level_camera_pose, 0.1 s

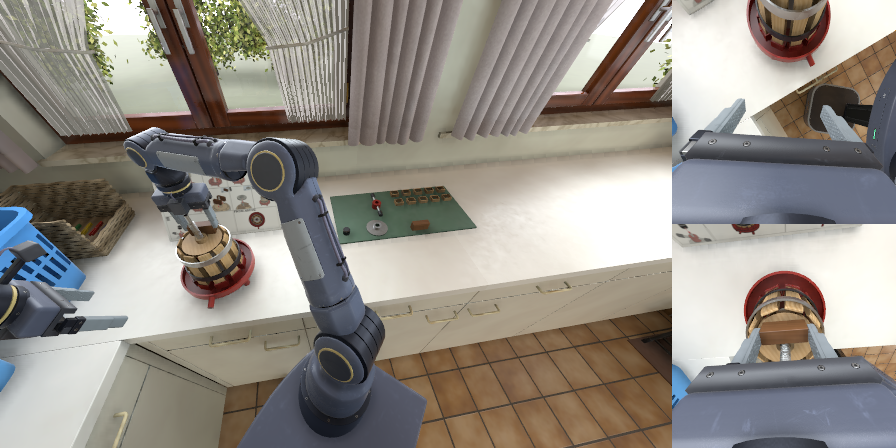R -376 450 431, 0 100 0, 99 0 15, 65. L -477 447 192, 19 91 38, 90 0 -45, 110. Base. Head -59 46. Camera 664, 0 72 69, 100 0 0
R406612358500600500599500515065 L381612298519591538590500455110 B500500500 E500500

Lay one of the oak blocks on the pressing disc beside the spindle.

R406612358500600500599500515078
